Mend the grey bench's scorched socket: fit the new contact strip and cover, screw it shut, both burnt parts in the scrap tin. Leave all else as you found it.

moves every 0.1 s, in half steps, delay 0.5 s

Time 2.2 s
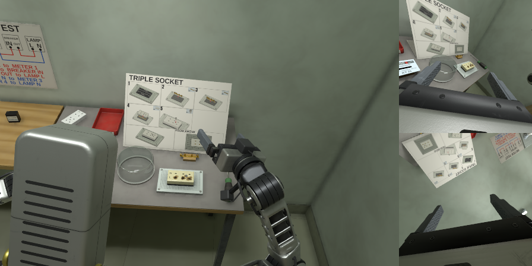C542 R524633395464518592410468471110e570689335 L438681407578523559563479425110e333684343

hold
R500496500 L500496500
R500484500e500482500 L500482500e500482500
R500466500e500466500 L500466500e500466500
R500452500e502452501 L500454500e500456500
R500448500e502448504 L500450500e500454503
R500454500e502454501 L500454500e500458503
R500462500e500462500 L500460500e500462500
R500464500e498464499 L500462500e500462500
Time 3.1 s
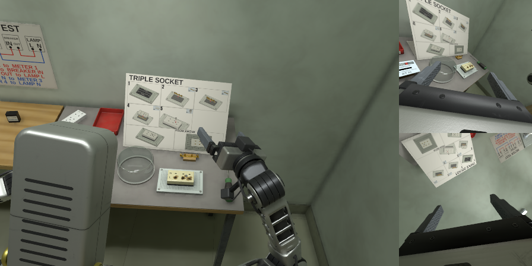C542 R524630395464518592410468471110e570688336 L438679407578523559563479425110e333683343

R500460500e498462499 L500460500e500460500
R500460500e498460499 L500460500e500458500
R500468500e498468496 L500468500e500462497
R500484500e498484496 L500484500e500476497
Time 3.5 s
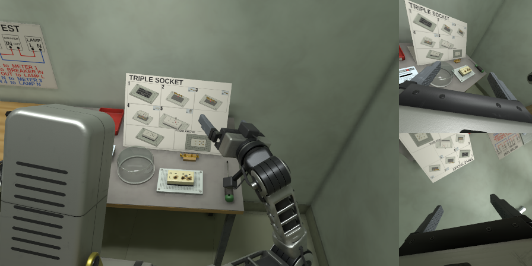C542 R524620395464518592410468471110e571677336 L438669407578523559563479425110e333673343

L500496500
hold
hold
hold
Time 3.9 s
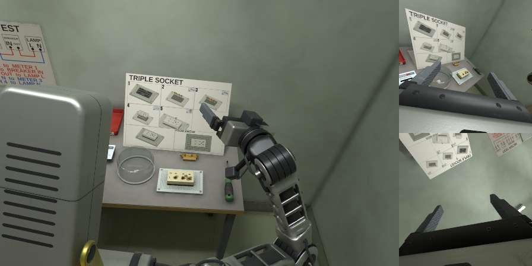C542 R524611395464518592410468471110e571669336 L438660407578523559563479425110e333665343

hold
B505500504
B516500513
B530501524
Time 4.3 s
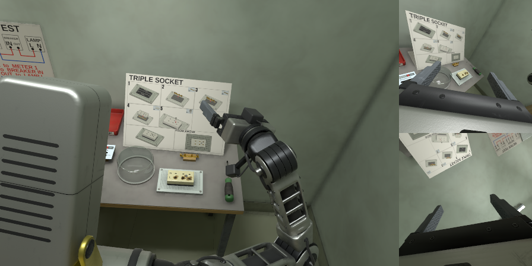C542 R524610395464518592410468471110e570667335 L438659407578523559563479425110e333662343

R499502507 B543501534
L497502503 B554502542
R497500503 B560502547
B562503549
B560503548
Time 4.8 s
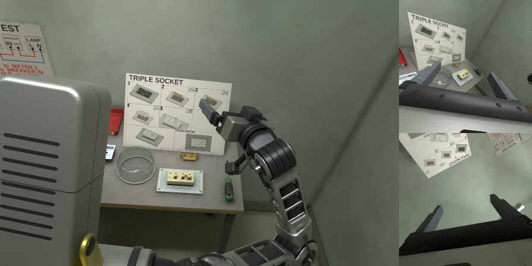C542 R523610398463517591410468469110e570667340 L437659408577523560564479426110e332662344

B555503544
B546502537
B535501528
B521500517
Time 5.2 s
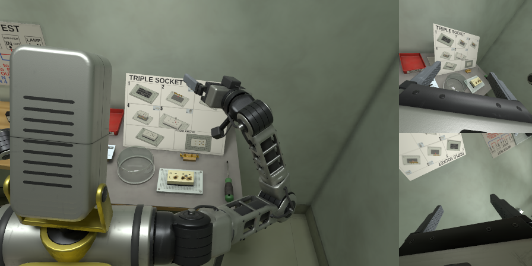C542 R510610428452518586415468459110e564667375 L424659428569523569572479434110e327661350

R504498495 L503498497 B508500505
B500500494
B498500485
B499500476
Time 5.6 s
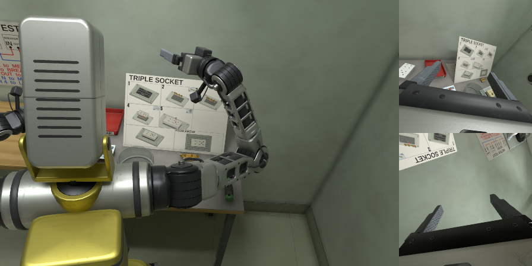C542 R493610456442518580420468449110e553667413 L408659445561523576580479443110e321661357

R502502501 L502500504 B500500467
B501500459
B501500451
B501500444
